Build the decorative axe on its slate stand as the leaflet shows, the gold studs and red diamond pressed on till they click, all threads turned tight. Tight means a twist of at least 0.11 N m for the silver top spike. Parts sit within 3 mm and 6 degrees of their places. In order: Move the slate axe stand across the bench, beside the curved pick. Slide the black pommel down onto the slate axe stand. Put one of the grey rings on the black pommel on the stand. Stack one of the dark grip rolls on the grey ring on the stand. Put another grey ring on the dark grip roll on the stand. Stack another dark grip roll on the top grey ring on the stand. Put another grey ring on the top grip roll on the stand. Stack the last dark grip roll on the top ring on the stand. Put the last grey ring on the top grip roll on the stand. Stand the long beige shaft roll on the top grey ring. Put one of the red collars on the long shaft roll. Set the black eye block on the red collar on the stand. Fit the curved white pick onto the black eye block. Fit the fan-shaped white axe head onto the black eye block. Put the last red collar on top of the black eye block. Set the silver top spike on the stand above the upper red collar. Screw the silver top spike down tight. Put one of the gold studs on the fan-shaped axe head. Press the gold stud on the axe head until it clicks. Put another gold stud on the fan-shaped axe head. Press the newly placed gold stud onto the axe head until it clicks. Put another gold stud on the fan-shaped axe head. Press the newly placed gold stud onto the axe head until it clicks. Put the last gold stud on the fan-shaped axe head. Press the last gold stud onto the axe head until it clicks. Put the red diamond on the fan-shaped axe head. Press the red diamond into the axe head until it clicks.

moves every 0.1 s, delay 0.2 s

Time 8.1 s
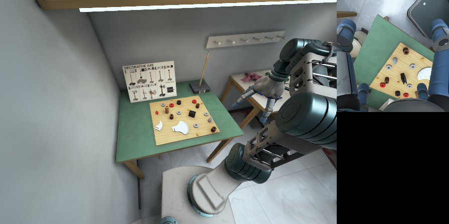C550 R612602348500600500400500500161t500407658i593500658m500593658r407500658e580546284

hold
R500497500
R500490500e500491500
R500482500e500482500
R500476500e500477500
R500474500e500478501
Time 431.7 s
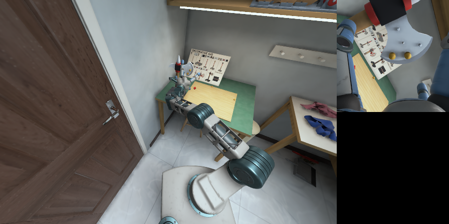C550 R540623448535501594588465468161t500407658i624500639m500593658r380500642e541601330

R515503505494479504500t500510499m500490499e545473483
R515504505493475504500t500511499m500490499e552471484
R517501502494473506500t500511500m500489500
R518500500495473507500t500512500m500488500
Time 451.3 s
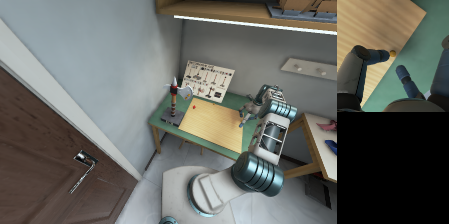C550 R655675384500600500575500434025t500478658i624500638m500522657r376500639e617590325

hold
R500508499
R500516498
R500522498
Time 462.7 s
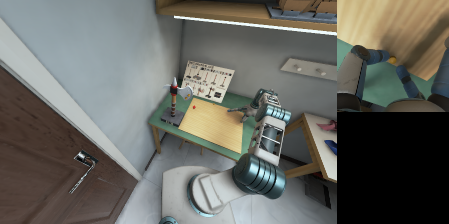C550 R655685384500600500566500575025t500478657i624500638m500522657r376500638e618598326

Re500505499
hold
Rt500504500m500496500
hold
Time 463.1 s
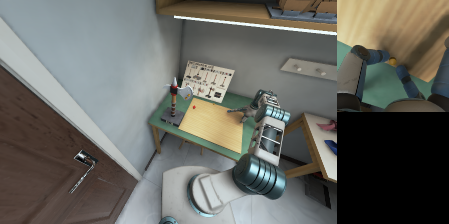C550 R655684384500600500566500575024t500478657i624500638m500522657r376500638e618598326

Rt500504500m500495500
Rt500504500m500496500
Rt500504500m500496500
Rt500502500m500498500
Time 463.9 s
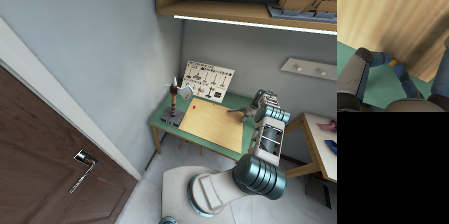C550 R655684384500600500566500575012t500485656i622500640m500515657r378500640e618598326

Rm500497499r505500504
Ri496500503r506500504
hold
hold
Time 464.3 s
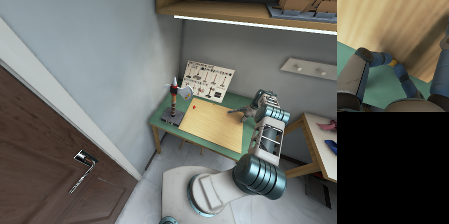C550 R655684384500600500566500575011t500485656i616500645m500515656r385500645e618598326

Ri497500502r502500501
R500502500
R500500500
R500499499
R500497499
R500495500
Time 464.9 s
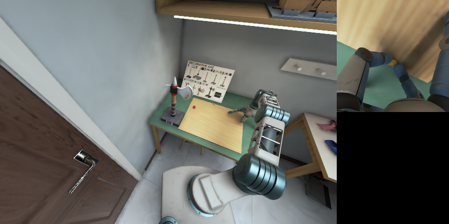C550 R655684384500600500566500575011t500485657i612500648m500515657r389500648e618598326

R500494500
R500495500
hold
hold
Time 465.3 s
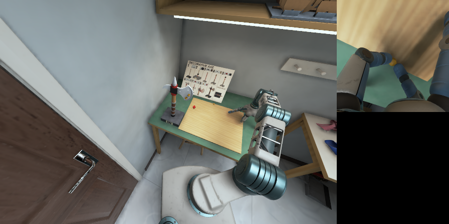C550 R655683384500600500566500575011t500485657i612500648m500515657r389500648e618597325

hold
R496497502
R492493504
R483492507500502500500
R475493510500503500500
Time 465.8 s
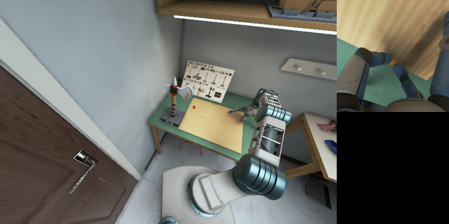C550 R654681384500600500566500575011t500485657i612500648m500515657r389500648e617596326

R466495514500504500500
R459497517500505500500e480494506
R456498518500505500500
R456498518500505500500
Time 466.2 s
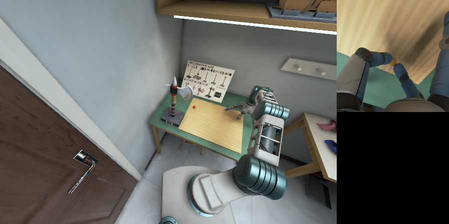C550 R643679389500600500569500572011t500485657i612500648m500515657r389500648e610592328

R456498519500505501500
R456499518500506501500
R456499518500506500500e478500511
R456498518500505500500e478501512
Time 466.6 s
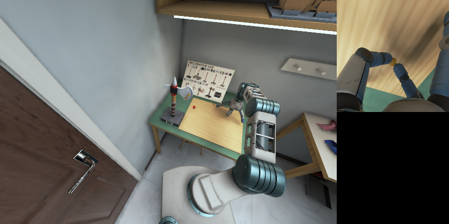C550 R624678397500600500575500566011t500485657i612500648m500515657r389500648e602590332

R455498518500505501500e479501513
R456499518500505501500e479501514
R456499518500505500500e477503514
R456499518500505500500
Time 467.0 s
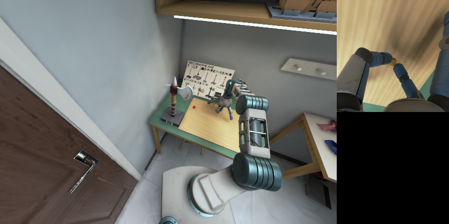C550 R606678405500600500580500560011t500485657i612500648m500515657r389500648e592591338

R456498518500505500500
R456498518500506500500
R456498518500506500500
R456499518501505500500
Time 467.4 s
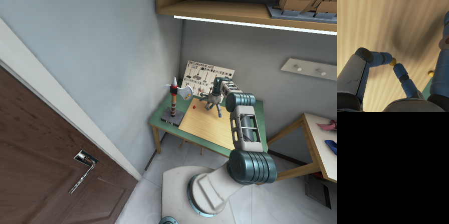C550 R587677412500600500585500553011t500485657i612500648m500515657r389500648e582592344

R460499517501505500500e477508513
R464499515500504500500
R472499512500503500500
R479499509500502500500
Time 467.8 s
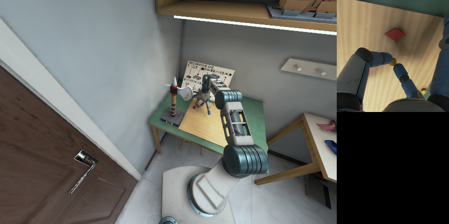C550 R570677420500600500589500546011t500485657i612500648m500515657r389500648e572595350

R490499504
R497500501
hold
hold
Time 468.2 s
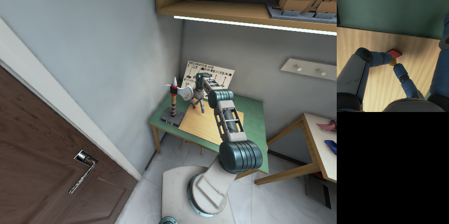C550 R562676423500600500590500544011t500485657i612500648m500515657r389500648e568596353

hold
R500504500
R501509500
R501512500
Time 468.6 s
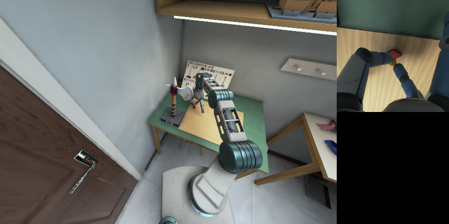C550 R562677423500600500590500544011t500485657i612500648m500515657r389500648e568596353

R500512501
R500509500
R500506500m500498499
R500503500t500501500m500499500
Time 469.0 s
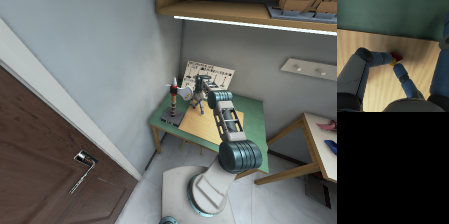C550 R563682423500600500590500544011t500485657i612500648m500515657r389500648e568598353

Rt500499500m500501500
Rt500497500m500503500
hold
hold
Rt500499500i505500496m500502500r495500497
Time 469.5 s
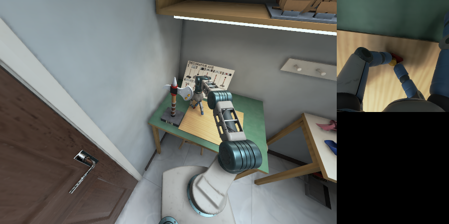C550 R563683423500600500590500544016t500482657i612500648m500517657r389500648e568598354

Rt500499501i508500494r492500495
Rt500498501i509500493m500502501r492500494
Ri507500494r492500494
Ri505500496r494500495
Ri503500497
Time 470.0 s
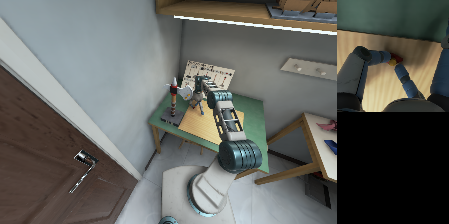C550 R563683423500600500590500544020t500481658i620500642m500519657r381500643e568598354

R500497500
R501493499
R503489498
R507487497
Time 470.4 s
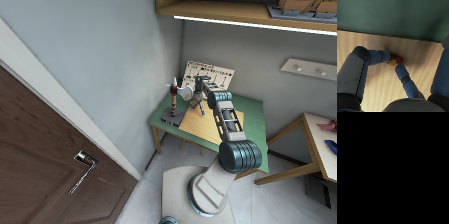C550 R563682423500600500590500544021t500480658i624500638m500520658r376500638e568598353

R510487496
R510490496
R507494497
hold
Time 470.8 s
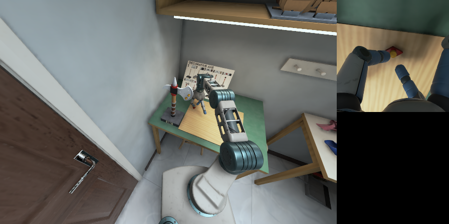C550 R566677422500600500590500544021t500480658i624500638m500520658r376500638e570594351

hold
hold
Rt500496501i499500501m500504501r501500501
Rt500479506i492500507m500521506r508500507
Rt500456506i481500513m500548506r519500513
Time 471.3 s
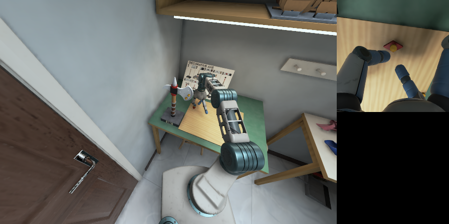C550 R567676421500600500590500544022t500479658i624500638m500520658r376500638e571594351

Rt500441501i474500517m500563501r526500517
Rt500451495i476500513m500556494r524500513
Rt500467493
Rm500516495
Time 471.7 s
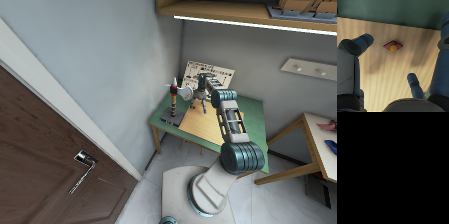C550 R567676421500600500590500544137t500422662i601500654m500578663r399500654e571594351

hold
hold
Rt500512500i487500501m500488500r513500501
Rt500512500
Rt500511499i488500500r512500500
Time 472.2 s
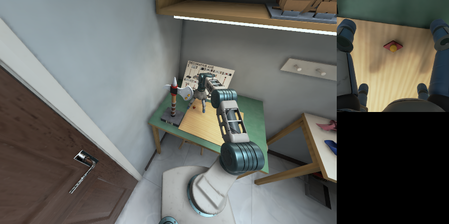C550 R567676421500600500590500544161t500407658i593500657m500593658r407500657e571594351

Rt500510499i490500499m500491499r510500499
Rt500511499i490500499m500490499r510500499
Rt500512500i489500500m500489500r511500500
Rt500513500i488500500m500489500r512500500
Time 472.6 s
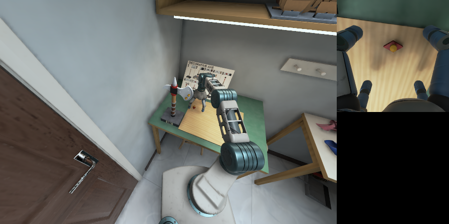C550 R567676421500600500590500544137t500423657i578500658m500579658r422500658e571594351

Rt500513500i488500500m500488500r512500500
Rt500513500i488500500m500488500r512500500
Rt500512500i488500500m500489500r512500500
Rt500512500i488500500m500488500r512500500
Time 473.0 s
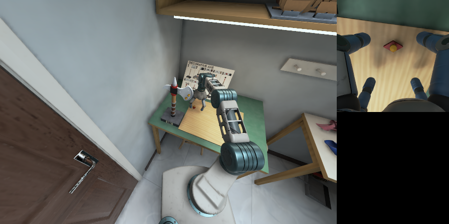C550 R567676421500600500590500544108t500439657i564500657m500565658r436500658e571594351

Rt500512500i488500500m500488500r512500500
Rt500512500i488500500m500488500r512500500
Rt500512500i488500500m500488500r512500500
Rt500512500i488500500m500488500r512500500
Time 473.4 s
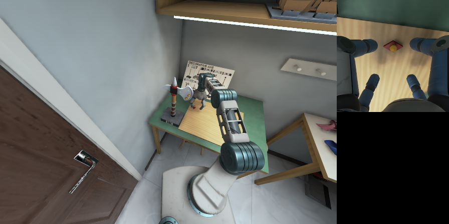C550 R567676421500600500590500544079t500454657i551500658m500552658r450500658e571594351

Rt500512500i488500500m500487500r513500500
Rt500512500i488500500m500487500r513500500
Rt500512500i488500500m500487500r513500500
Rt500505500i487500500m500487500r513500500
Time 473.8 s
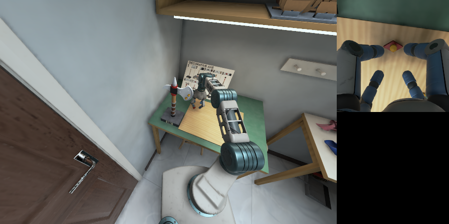C550 R567676421500600500590500544050t500469657i537500658m500538658r464500658e571594351

Rt500505500i489500500m500488500r506500500
Ri494500500m500494500r506500500
Rt500502500i498500499m500498499r503500499
Rt500504499i495500498m500495498r507500498
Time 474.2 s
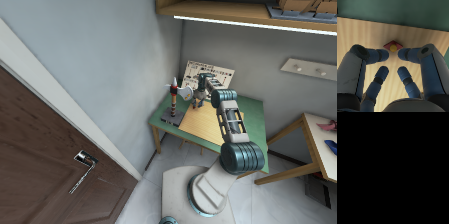C550 R567676421500600500590500544027t500478657i523500658m500523658r476500658e571594351

Rt500501500i499500500m500498500r502500500
hold
Ri501500501
hold
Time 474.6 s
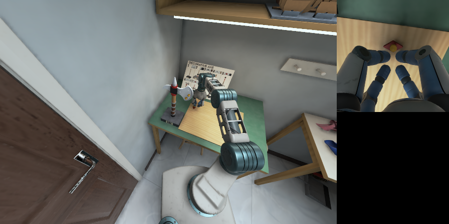C550 R567676421500600500590500544022t500480657i521500658m500520658r480500658e571594351

hold
R496503501e498505501
R492506503e496508501
R490509503
R491510503
R495511502
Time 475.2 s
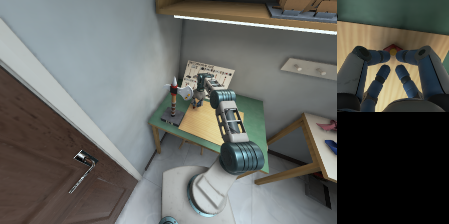C550 R564678422500600500590500544022t500480657i521500658m500520658r480500658e569596352

R497510501
R499508500
R500505500
R501503500
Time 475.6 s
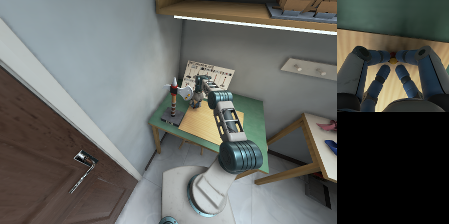C550 R563682423500600500590500544022t500480657i521500658m500520658r480500658e568598353

hold
hold
Rt500505500i495500500m500494500r505500500
hold
Rt500505500i495500500m500494500r506500500
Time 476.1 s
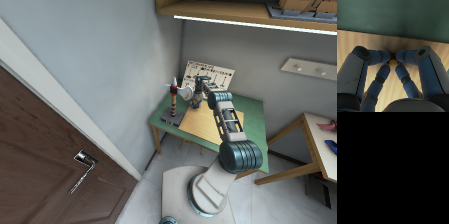C550 R563683423500600500590500544022t500480657i521500658m500520658r480500658e568599353

Rt500501500i498500499m500497499r503500499
Rt500502498i495500497m500495497r504500497
hold
Ri496500498r503500498
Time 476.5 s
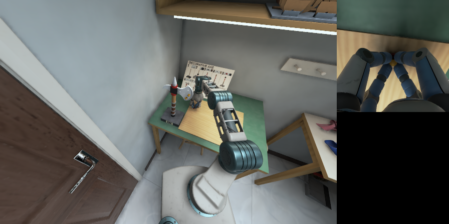C550 R563683423500600500590500544013t500484658i517500658m500516658r485500658e568599353

Rm500497498
hold
hold
R500497500
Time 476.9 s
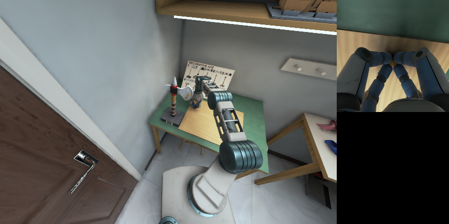C550 R563683423500600500590500544012t500484656i516500657m500515657r485500656e568599353

R500494500
R502488499
R505482496
R514476490
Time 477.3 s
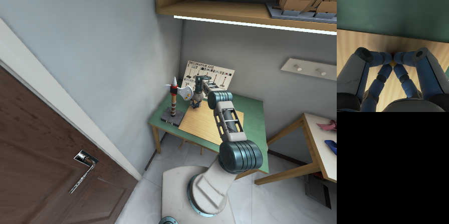C550 R563681423500600500590500544012t500484656i516500657m500515657r485500656e569597353

R522474485
R526479484
R522485486
R512493492
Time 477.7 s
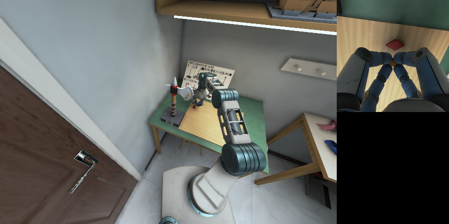C550 R570671418500600500590500544012t500484656i516500657m500515657r485500656e574589347

R504497497
Re500503500
hold
hold
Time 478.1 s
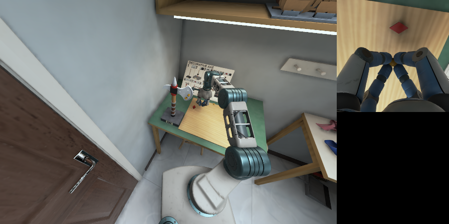C550 R574668415500600500590500544012t500484656i516500657m500515657r485500656e576588345

R500500500
B497500500
B489500501
B477500502
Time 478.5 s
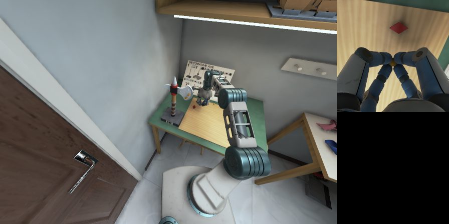C550 R574668415500600500590500544012t500484656i516500657m500515657r485500656e576588344

B466500503
B456500505
B447500506
Rr502499500 B441500507
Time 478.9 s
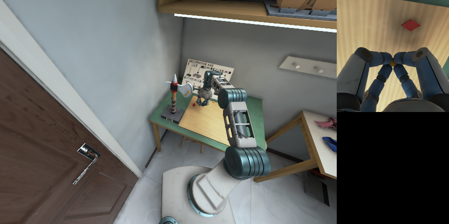C550 R574668415500600500590500544012t500484656i516500657m500515657r485500656e576588342

B438500507
B437499507
B438499507
B441500505
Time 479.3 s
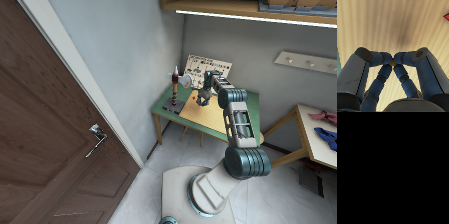C550 R574668415500600500590500544012t500484656i516500657m500515657r485500657e576588341

B447500503
B456500504
B467500504
Ri497499499r503499499 B478500503
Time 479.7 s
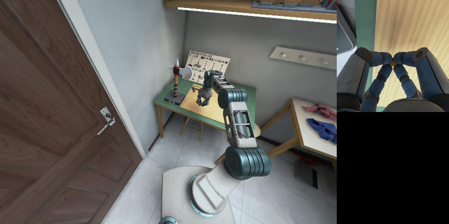C550 R574668415500600500590500544012t500484656i516500657m500515657r485500657e576588343

B489500501
hold
hold
hold
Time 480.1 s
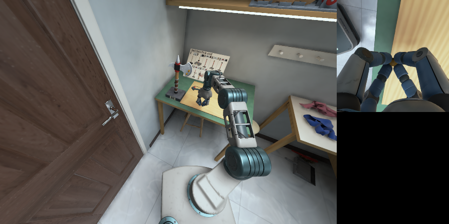C550 R574668415500600500590500544012t500484656i516500657m500515657r485500657e576588345

Rt500502499i496499498m500497499r502499498
hold
hold
R494495503504500497500
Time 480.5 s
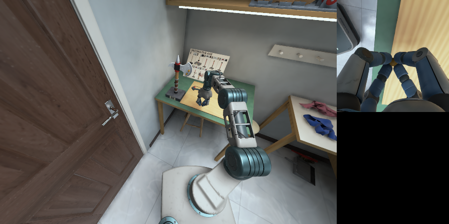C550 R574668415500600500590500544012t500484656i516500657m500515657r485500657e576588345

R487489507509499494500
R480482510513498492500
R477478512516498490500
R474474513519498488500
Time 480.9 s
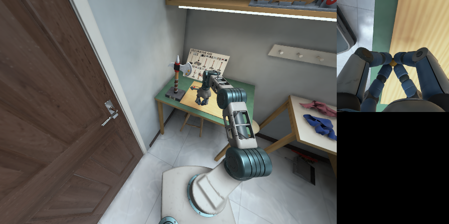C550 R571665417505600508589492545012t500485656i516500657m500515657r485500656e571584341

R472470512520498487500
R471467511520498486500
R472466511520497486500
R472465510521497486500
